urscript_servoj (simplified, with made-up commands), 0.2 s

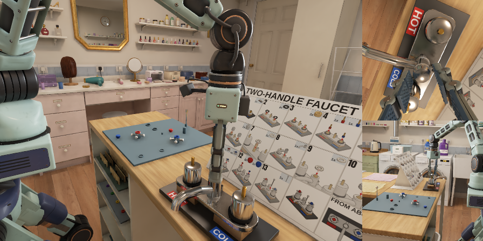R joints 67 36 28 89 -19 59 -166, 393 -401 122, 0 0 -100, 74 67 0, 39. Torso joints 325. Base. Camera 90 -685 362, 55 77 -31, 82 -57 3
servoj([1.1673, 0.6310, 0.4808, 1.5565, -0.3279, 1.0320, -2.9036])
rq_move(183)
set_torso([0.325])
set_base([0.000, 0.000, 0.0000])

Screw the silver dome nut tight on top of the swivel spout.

servoj([1.1740, 0.6336, 0.4903, 1.5555, -0.3347, 1.0334, -2.9422])
